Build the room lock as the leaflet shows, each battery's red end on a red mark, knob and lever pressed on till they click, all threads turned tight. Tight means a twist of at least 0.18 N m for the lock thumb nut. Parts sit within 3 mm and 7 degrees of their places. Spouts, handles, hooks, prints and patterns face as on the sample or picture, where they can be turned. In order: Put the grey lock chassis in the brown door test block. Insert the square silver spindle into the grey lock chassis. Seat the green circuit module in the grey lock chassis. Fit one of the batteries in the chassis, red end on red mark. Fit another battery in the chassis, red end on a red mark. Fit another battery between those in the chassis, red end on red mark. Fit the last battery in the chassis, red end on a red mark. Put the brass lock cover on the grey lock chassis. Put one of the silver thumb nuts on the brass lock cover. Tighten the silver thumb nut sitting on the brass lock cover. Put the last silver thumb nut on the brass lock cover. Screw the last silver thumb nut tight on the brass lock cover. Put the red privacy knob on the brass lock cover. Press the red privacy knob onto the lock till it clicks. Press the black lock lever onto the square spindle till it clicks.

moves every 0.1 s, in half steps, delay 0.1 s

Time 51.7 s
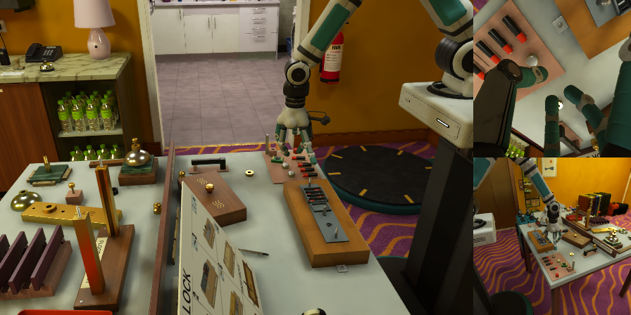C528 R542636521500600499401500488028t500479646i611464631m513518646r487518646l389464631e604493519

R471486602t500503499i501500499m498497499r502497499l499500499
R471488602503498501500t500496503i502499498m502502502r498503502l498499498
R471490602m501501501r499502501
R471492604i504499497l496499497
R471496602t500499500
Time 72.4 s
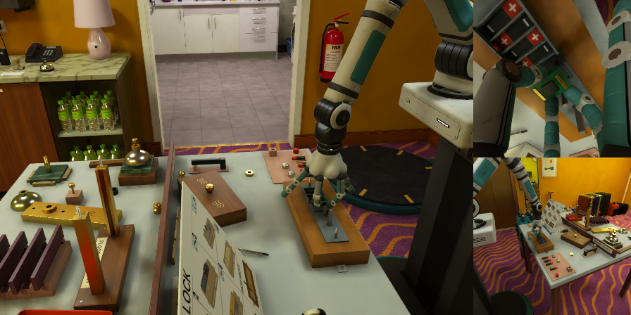C528 R557649466500600500511500401030t500477647i595469643m514519647r486518646l401468640e604499490

R504512503
R504510503t500507497i504499498m498495498r502495498
R501506502t500502499i501500499m499498499r501498499
R501502502t500500499i499500500m500501500r500501500
Rt500500499i498500501m501501500
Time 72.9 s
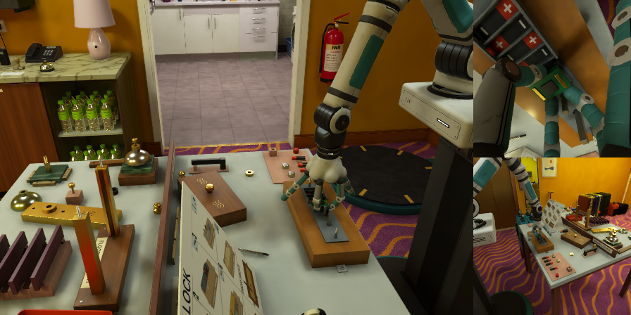C528 R558651466500600500511500401030t500476647i596469643m513518646r486518646l401468640e603500490

Rt500499500i497501502m501502501r499501500
Ri498501502r499501500
Rt500497500i502500499m503505500r497503500l498499498
Rt500496500i505499497m504506501r497504500
Rt500495500m504506501
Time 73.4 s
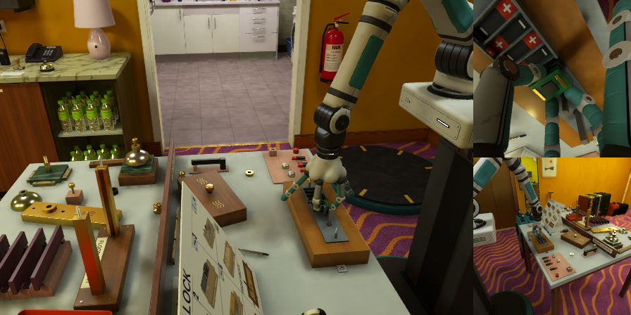C528 R558651466500600500511500401036t500475646i595469643m516522646r484521646l400468640e603500490

Rt500495501m502502500r499501500
Rt500495502l500500501
Rt500495502m499499500
Rt500494502
Rt500494502l499500500
Rt500493503
R502498504
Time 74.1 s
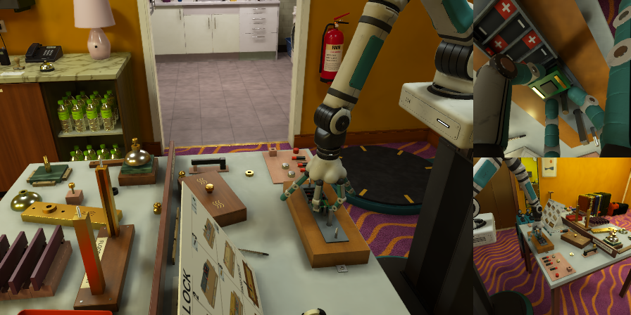C528 R558651466500600500511500401039t500474645i599468641m517523647r483523646l398467639e603500489

R502488504
R503478505t500496503i512496490m499498500l488496490
R501476506t500505500i514495488m497495500r503497500
R500478504t500511499m495493500r505494501
Rt500513499m494491500r506492501
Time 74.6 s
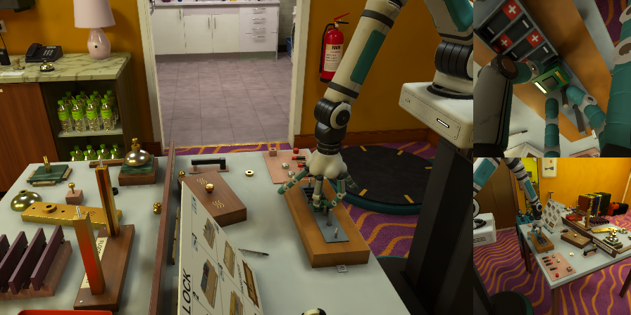C528 R558647466500600500511500401034t500475647i607465634m514519647r485520647l389464631e605497491

Rt500512500m493491500r507491500
R501498502t500506499m496495499r504495499
Rt500506499m496495499r504495499
Rt500506500m496495500r503495500
Rt500505500m497496500
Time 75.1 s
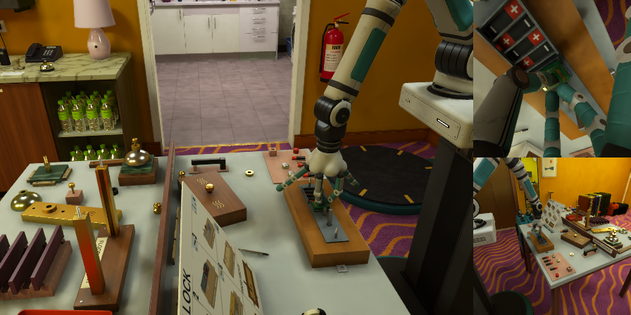C528 R557647466500600500511500401011t500487647i609465633m508511647r492512647l387464630e605497491

Rt500505500m497495500r503495500
Rt500506500m495494502r504495500
Rr506494501
R501504502t500505497m494494496r506494498
R501512502t500513492i502499498m488486491r511488492l502500502
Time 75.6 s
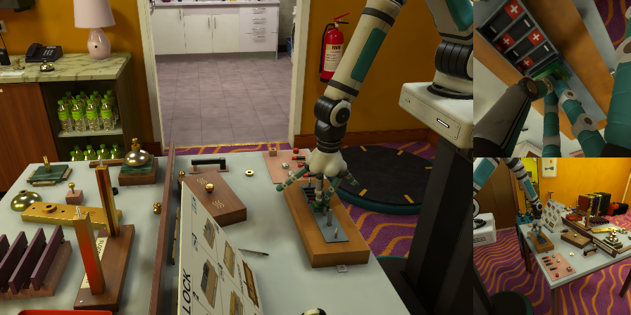C528 R557647466500600500511500401000t500494648i609465633m506506651r493507650l387464630e605497491

R499512503t500517489i498501502m486484489r513486489l506502505
R500514504t500514492i492503507m488487492r511489492l507502506
R500520504t500506496i491503507m493494495r506494496l506502505
R502522504t500503498i495501504m495497498r504498498l506502505
R502528504t500504497i501499499m495499498
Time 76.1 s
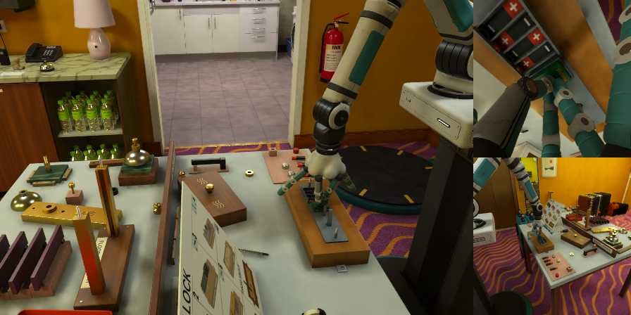C528 R557648466500600499511499401000t500493648i601467639m506502649r494503649l395466636e604499491

R502534504i504499497m494499498r504499498l501500501
Ri505499496l498499498
Rt500506497i505499496m495501499r504500499l497499497
Rt500518488m487491491r511490491l497499497
Rt500530477i503499498m480480481r518481482l497499498
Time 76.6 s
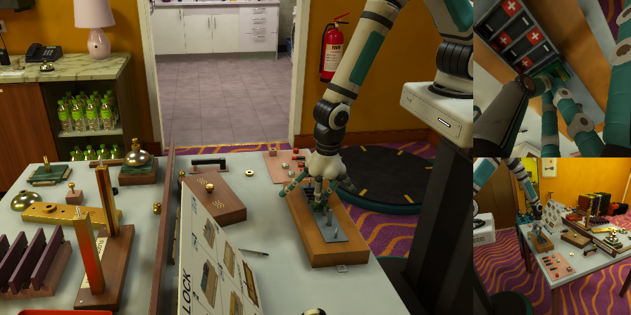C528 R557649466500600499511499401000t500491648i602467638m506500649r494502648l398467638e603499490

R502530508t500533472m478476475r521477476l496499497
R502516508t500525480i504498497m484484484r515485484
R502498510t500505494i504498496m496501495r502503497l496499497
R501482513t500489500i507497493m502509496r495513499l496499497
R503464521t500487502i508498493m506514500r495512500l496499497
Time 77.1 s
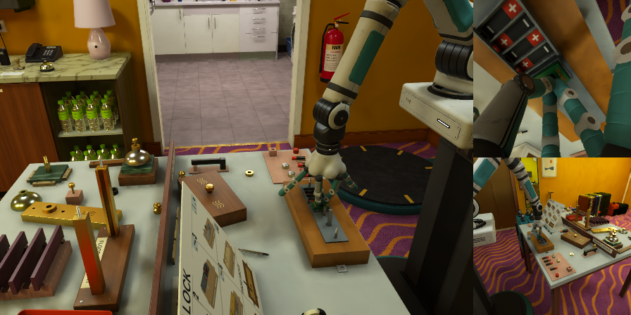C528 R557647467500600500511500401000t500492644i606465635m507504647r493506646l394466635e605498492

R507458548501502502500i508498492m505512500l496499496
R510464577500504500500m504507500r498505500l496499496
R509474595500504500500i503499497r499502500
R508484602500504500500i504499496l496498496
R506492603502506499500i504499496
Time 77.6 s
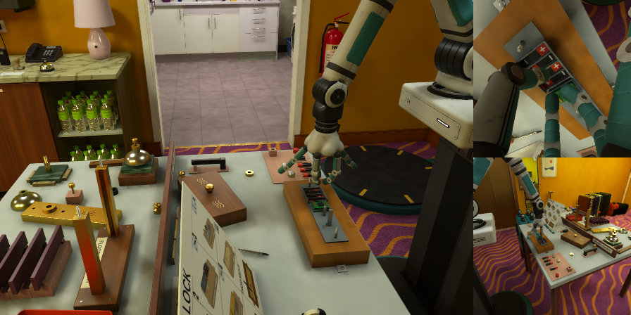C528 R558639484500600499509499400021t500481647i610464632m511515646r489515647l393466635e610491500

R507500605502506499500i503499497
R508510602500504500500
R509518600501504502500
R508534591503504501500
R508546578502504499500
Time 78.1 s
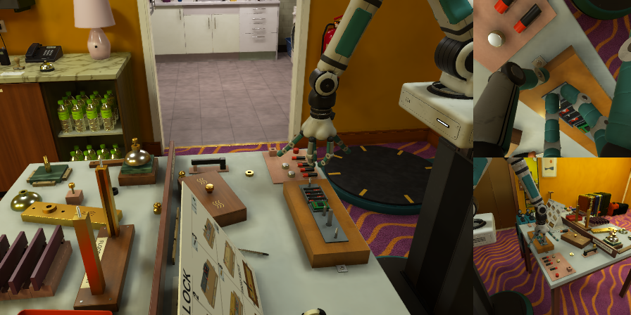C528 R560642511500600499504499400022t500481647i611464631m511515646r489515647l393465634e609489514

R503546549
R502538523
R503522507
hold
hold
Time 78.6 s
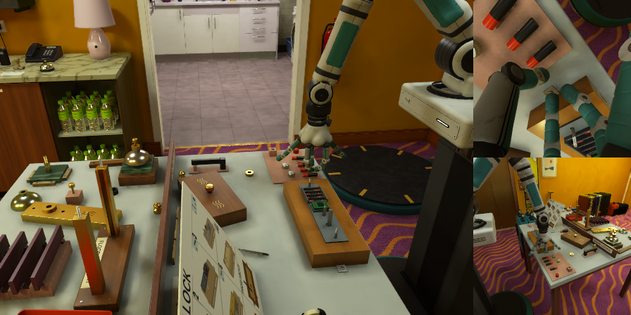C528 R561652520500600500503500400022t500481647i611464631m511515646r489515647l393465634e601495520

hold
hold
R502508508500498500500
R501518517500494500500
R500524529500490500500
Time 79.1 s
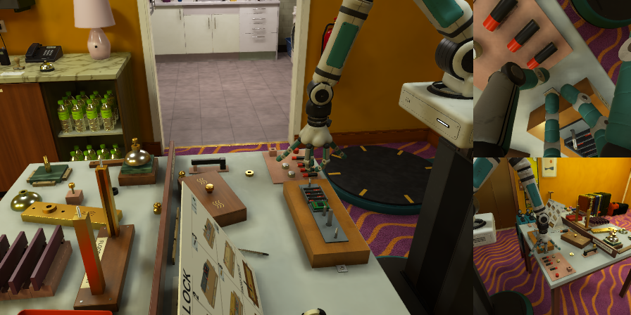C528 R561653522500600500505500400022t500481647i611464631m511515646r489515647l393465634e599497520

R500526533500490500500
R501524526501492502500
R502522514
R503520505500498500500
R501520502
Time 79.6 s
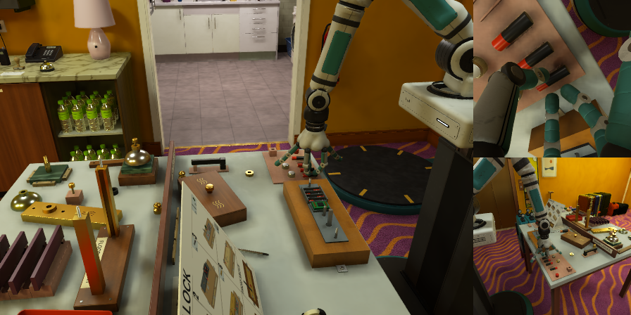C528 R561660527500600500511500401022t500481647i611464631m511515646r489515647l393465634e595501524

R500518500
R502516499
R503510501
hold
R503504501t500504500i501499498m498498500r502497500l494499495
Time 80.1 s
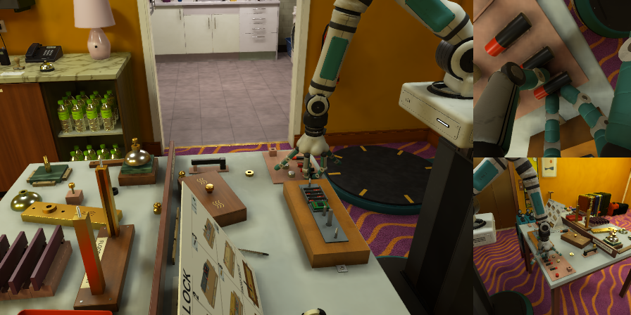C528 R560663527500600500511500401021t500482647i611464631m511515646r489516646l393465634e592504524

Rt500505500m497497500r503496500
Rt500505500m497497500
Rt500505500m500501500r499500500l498499498
Rt500502499m499499499r501499499
Rt500504497i503499498m497496497r503496497l501500501
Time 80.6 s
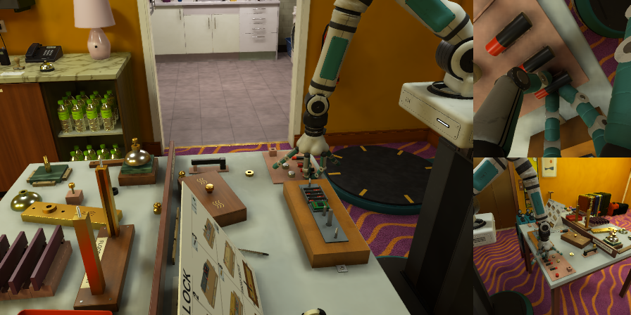C528 R560663527500600500511500401016t500487647i609464633m510514647r490514647l387464629e593504524

Rt500506496i499500501m495493496r505492496l505501504
Rt500507496i496502504m495493496l508502507
R503498501i494502505
R503490501t500507496i493502505l506502505
R503478501i494502504l506502504
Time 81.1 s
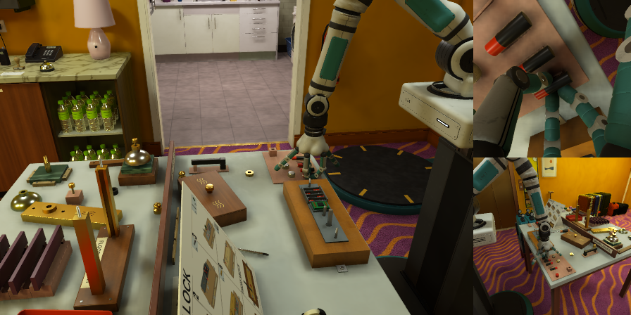C528 R560663527500600500511500401013t500487646i605466636m509512646r492512646l394465635e592504524

R503468501i494502504l505502503
R503472501i494502504l503501502
R503486501i494502504m497495497l506502504
hold
hold
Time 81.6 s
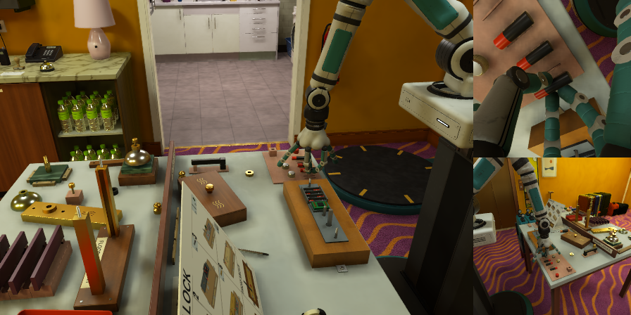C528 R561658527500600500511500401013t500487646i595469643m509512646r492512646l404468642e596500524

hold
hold
hold
R503500501
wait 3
R500484487
R500470471
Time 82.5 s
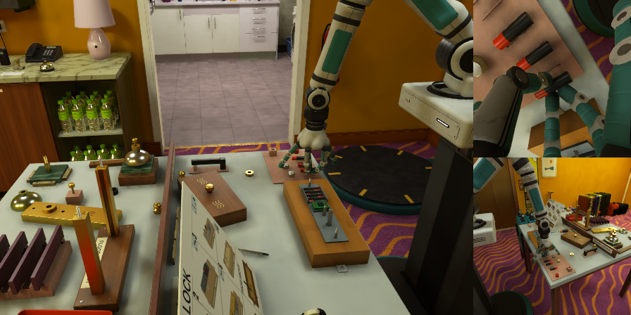C528 R561658527500600500511500401013t500487646i594469643m509512646r492512646l405469643e596500524

R498460448
R495456429498498501500
R493456419
R493460415500498500500
R494464412
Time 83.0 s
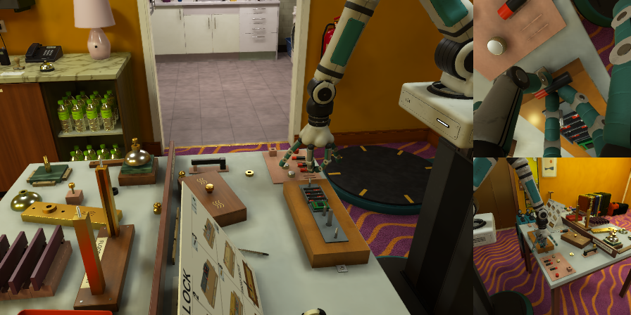C528 R559647509500600500512500401013t500487646i594469643m509512646r492512646l405469643e603493515

R494466412
R494472412498498501500
R493482410
R493498415
R495512423499498498500
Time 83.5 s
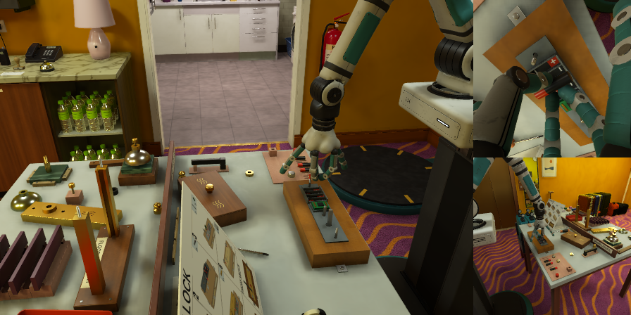C528 R557641482500600501513501401013t500487646i594469643m509512646r492512646l405469643e608492500

R496524449
R500530476
R502520495
hold
R502498504498500501500
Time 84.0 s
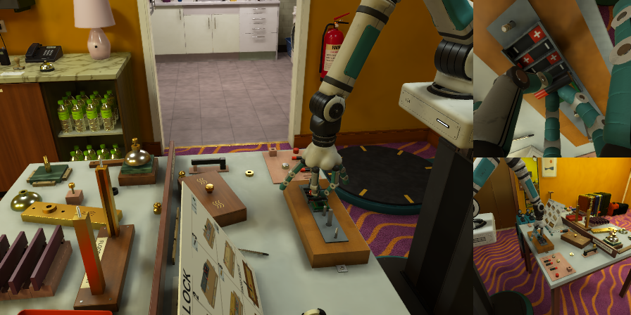C528 R556646475500600501514501401013t500487646i594469643m509512646r492512646l405469643e605496495

hold
hold
R501504502
R501510502
R501510502
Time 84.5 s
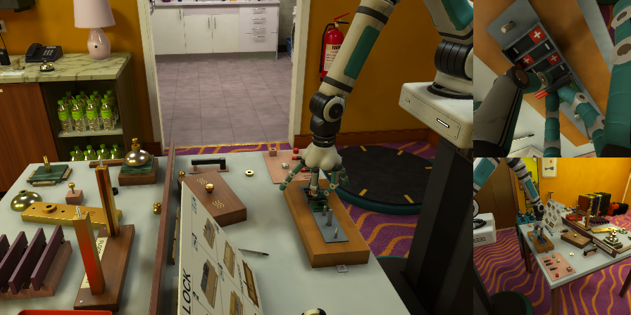C528 R556648475500600500514500401013t500487646i594469643m509512646r492512646l405469643e604497495

R501510502
R502510504m498495498r504493496
R504510503t500505497m498496498r503495497
Rt500502499m499499499r501498499
R501500502t500499500m500500499r500501500
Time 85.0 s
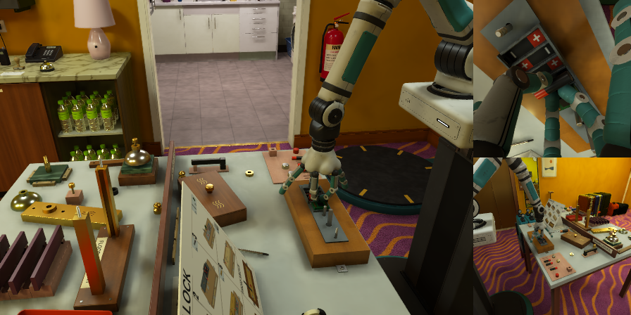C528 R556650475500600500514500401013t500486646i594469643m509512646r492512646l405469643e602499494

Rm500501500r499501500
R501498502m501501500r499501500
Rt500499500m501501500r499501500
Rt500498500m501502500r498502500
Rr498502500
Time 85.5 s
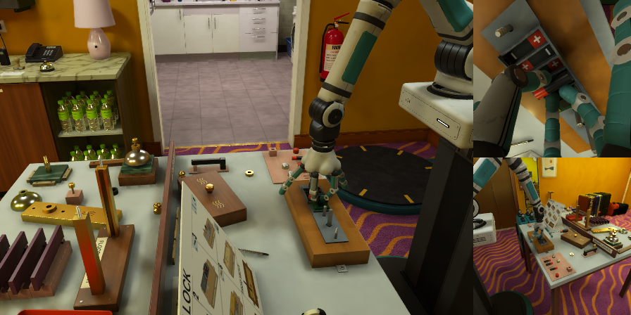C528 R556650475500600500514500401017t500484646i594469643m510514646r491513646l405469643e602499494

Rm500501500r498502500
Rm500499500
Rr499502501
hold
Rr499502501
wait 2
R501492502i519494486m500501501l482494486
R501484502t500503498i517495487m499499499r501499499l484495488
R503482501t500507497i508498494m497496498r503495498l492498494
R504484503t500511494i497501502m494492495r506492495l504501503
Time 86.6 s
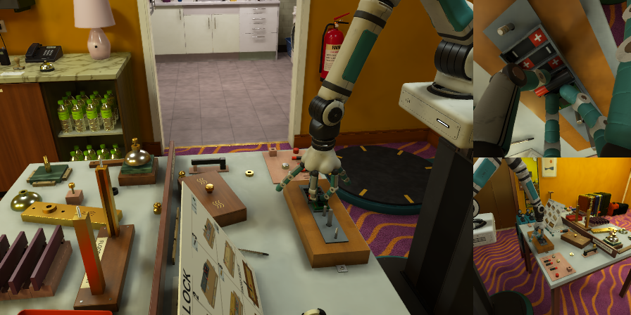C528 R556649475500600500514500401019t500484646i607465634m510514646r489515646l393465634e603498495

R502486504t500499502i504498496m500500501r500500501l496499496
R502488504t500498504i506498495m500500503r500500503
Rt500498504
Rm498498501r502498501
Rt500505497i499500501m497496497r503496497l499500500
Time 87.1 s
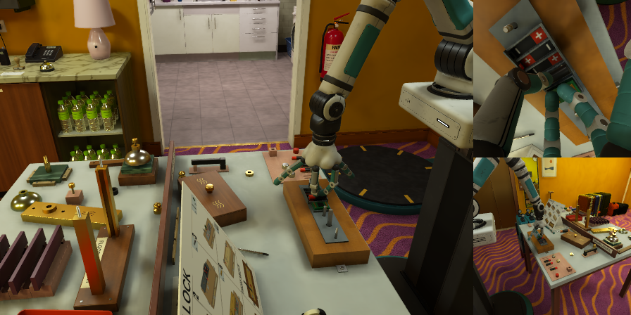C528 R556646475500600500514500401011t500488647i613463629m508511647r491512647l388464630e605496496

Rt500516490i497501503m491488491r509488491l502501502
Rt500502500i500500499m498498500r502498500l500499500
Rt500499503i501500499m499500502r501500502l499500499
Rt500499503m498499502r502500502
Rt500502501m496497501r503497500
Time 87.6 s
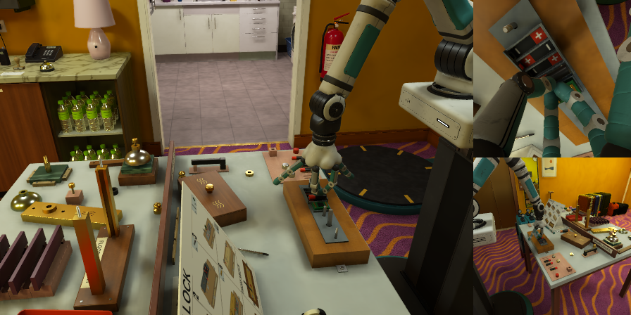C528 R556646475500600500514500401002t500493646i610464632m507507647r493508647l387464629e605496496

Rt500503501m495495502r505495502
R501506502t500504498m493493499r507493500l501500500
R501514502t500518488i499500500m486483488r512485487l504501504
R504518503t500518488i495501504m485483488r512485486l506501505
R504518503t500517489i491503507m486485489r512488487l506502505
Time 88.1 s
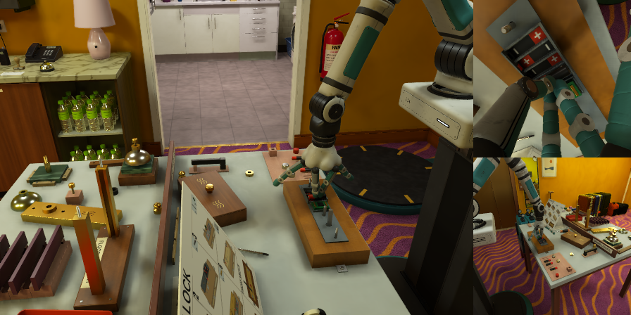C528 R556648475500600500514500401000t500495646i609465633m506504650r494505649l389464630e603497495

R504520503t500512494i495502504m489488492r509491492l506502505
R504524503t500506497i502500499m492491494r507493494l506502505
Rt500504498i507498495m493491495r506494495l504501503
Ri508497494l501500500
Ri506498495l498499498
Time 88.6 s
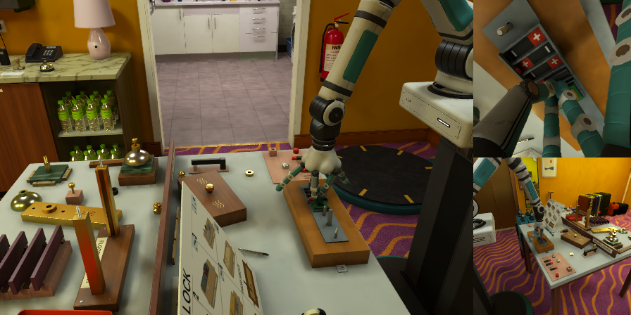C528 R556649475500600500514500401000t500499645i602467638m506508651r493508649l397467637e602498495

Rl496499497
R504516503i503499497
R504500503t500498500i504499497m496494496r504496496l497499498
R503482505t500489501i506498494m502503498r499503497l495498496
R502466519t500485501i507498494m506508498r496508499l494498495
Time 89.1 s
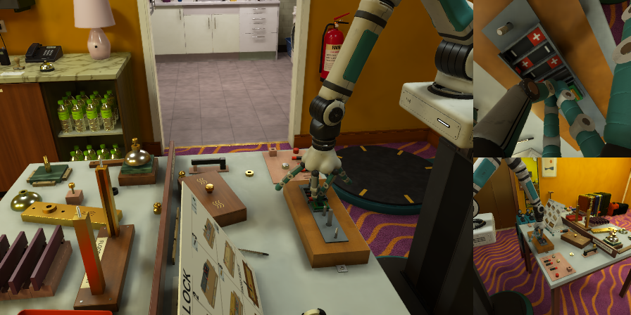C528 R556649475500600500514500401000t500497646i606466635m505507651r493507648l394466635e603498495

R504456538t500487501i506498494m505510496r496508499
R505460566i504499496m505509498l497499497
R504470593500502500500i503499497m503505498
R504480608i502499498
R504488611m501501500
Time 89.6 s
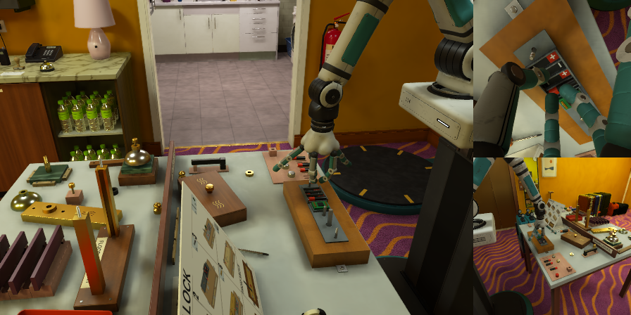C528 R557640491500600500513500401021t500481647i610464632m511515646r489515646l387463629e609490507

R504494611i503499497
R504500611501502502500
R506510612
R505518610502502499500i503499497
R506532601502502499500
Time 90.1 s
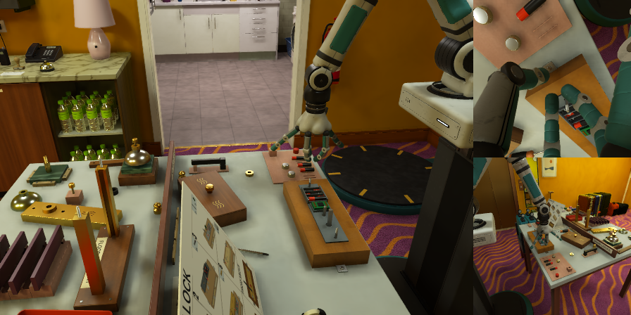C528 R557640518500600499512499401022t500481647i611464631m512516647r489515646l387463629e609489519

R503544587
R503546558
R503542530
R502524510
hold
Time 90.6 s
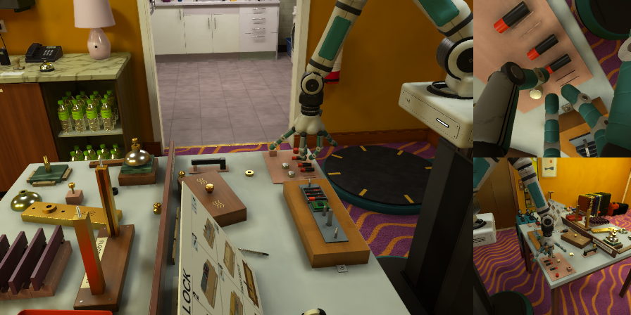C528 R558651537500600499512499401022t500481647i611464631m512516647r489515646l387463629e601496529

R502498499
hold
R503500501500502500500
R502508510
R502518519500500500500
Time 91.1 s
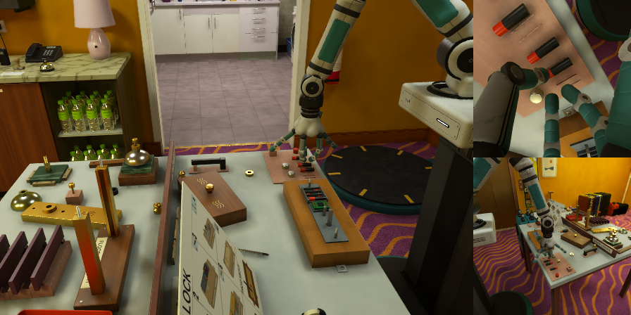C528 R558652537500600500511500401022t500481647i611464631m512516647r489515646l387463629e600497529

R503524530
R505524535
R504522527
R504522514
R503522505
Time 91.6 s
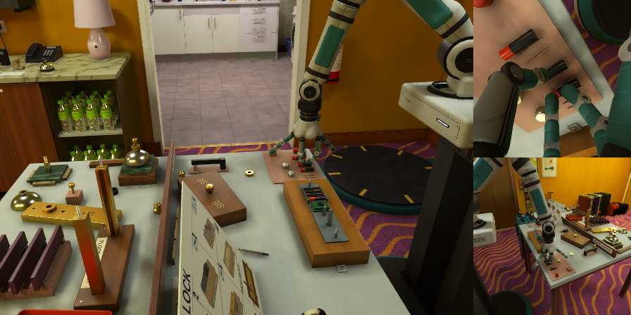C528 R559658544500600500511500401022t500481647i611464631m512516647r489515646l387463629e596502535

R501520502
R500518500
R502516499
R503510501
Rt500502500m499499500r501499500
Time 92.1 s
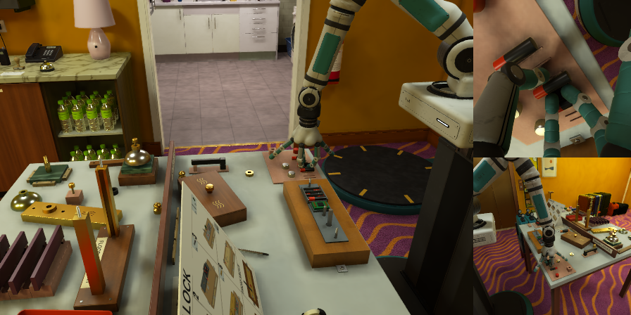C528 R559663545500600500511500401022t500481646i611464631m511516647r489515646l387463629e593505536

Rt500505500m497496500r503497500
hold
Rt500505500m497496500r503496500
Rt500501500m500499500r501500500
Rt500503498i501500499m499498498r502498498l501500501
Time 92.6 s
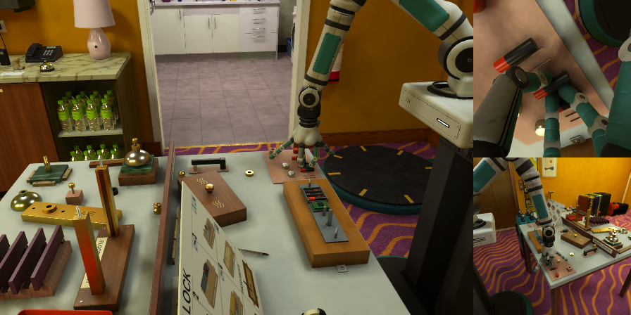C528 R559663545500600500511500401015t500486647i611464631m509513647r491513647l387463629e593505536

Rt500506496i498501502m497495497r503496497l505502505
Rt500508495i495502504m496494496r504494496l506502505
R502502499i493502506l506502505
R502494499i494502505l506502505
R503484501i496501503l506502505
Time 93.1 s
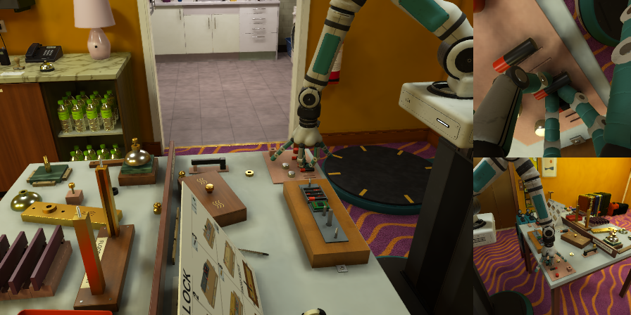C528 R559663545500600500511500401013t500487645i604466637m509512646r491512646l393465634e593505536

R503472501i497501502l506502505
R503468501l506502504
R502478499
Ri497501502
Rl504501502
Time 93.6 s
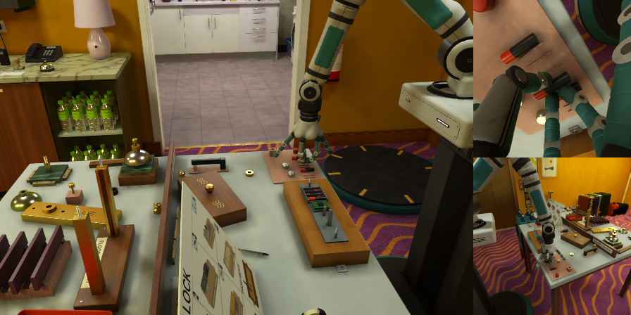C528 R559658544500600500511500401013t500487645i600468640m509512646r491512646l402468641e597501535

hold
R502496499500502500500i498500501l505502503
R502486490500518500500
R501476478500538500500
R499472465500556500500i499501501l502501501
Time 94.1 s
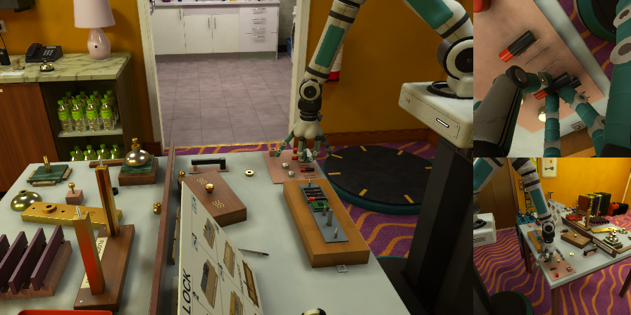C528 R559655542500600500497500400013t500487645i596468642m509512646r491512646l407470644e598499533

R499472456500568500500
R498472453500576500500
R498474453500578500500i501500499l501500500
R498478453500576500500
R498480454498576501500r503494497l502500500
